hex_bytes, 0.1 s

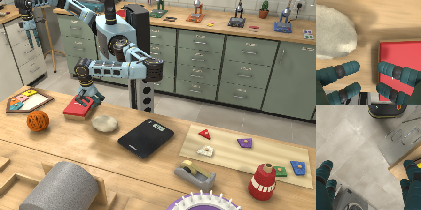R -734 634 1535, 0 100 0, 45 0 -90, 112, tips 19 -66 131, 19 66 131, -19 66 131, -19 -66 131. L -325 782 1081, 0 100 6, -97 -1 25, 22, tips 18 19 109, 19 -19 109, -19 -19 109, -19 20 109. Base. Camera 851, 0 58 81, 100 0 0

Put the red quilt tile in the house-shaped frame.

80080080080080080000080080080080080080080080080080080080089A6C97FC7E77FB6ACCC8800800800800800800800800800800800800800800800
